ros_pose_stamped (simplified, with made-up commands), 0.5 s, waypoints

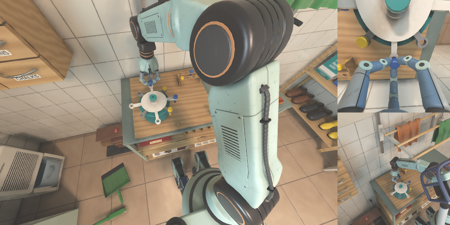R 514 179 152, 1 4 -100, 51 86 4, 17, tips 0 -15 146, 16 9 145, -15 9 145. Base. Camera 53 194 596, 48 -12 -87, -25 -97 0
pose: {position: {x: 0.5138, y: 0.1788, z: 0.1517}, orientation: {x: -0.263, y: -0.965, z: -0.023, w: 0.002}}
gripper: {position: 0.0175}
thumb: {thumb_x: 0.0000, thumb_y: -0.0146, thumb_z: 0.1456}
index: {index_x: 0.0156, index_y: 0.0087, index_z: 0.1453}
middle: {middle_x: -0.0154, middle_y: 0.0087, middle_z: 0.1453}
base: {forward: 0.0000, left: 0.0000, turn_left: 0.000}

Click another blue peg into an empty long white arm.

pose: {position: {x: 0.5132, y: 0.1788, z: 0.1296}, orientation: {x: -0.263, y: -0.965, z: -0.023, w: 0.002}}
gripper: {position: 0.0029}
thumb: {thumb_x: 0.0000, thumb_y: 0.0003, thumb_z: 0.1376}
index: {index_x: -0.0044, index_y: -0.0026, index_z: 0.1335}
middle: {middle_x: 0.0047, middle_y: -0.0020, middle_z: 0.1337}
base: {forward: -0.0001, left: 0.0000, turn_left: 0.000}
